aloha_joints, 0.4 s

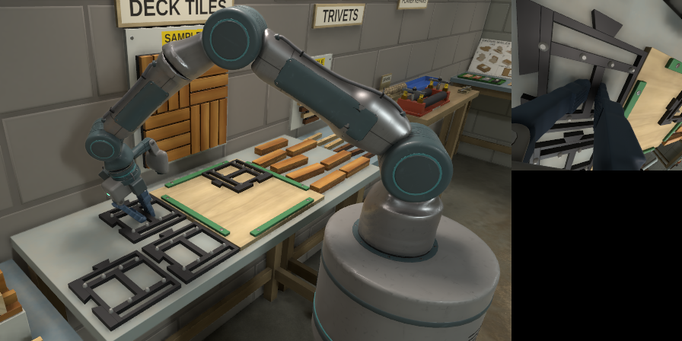R joints -30 55 81 -22 58 -136, 593 231 12, 0 -37 -93, 0 -93 37, 13. Torso joints 196. Base. Camera -194 740 582, 58 -69 -43, -75 -66 5
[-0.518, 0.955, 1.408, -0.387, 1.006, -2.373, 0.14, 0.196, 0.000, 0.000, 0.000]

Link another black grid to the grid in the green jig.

[-0.499, 0.852, 1.483, -0.386, 1.029, -2.400, 0.09, 0.196, 0.000, 0.000, 0.000]
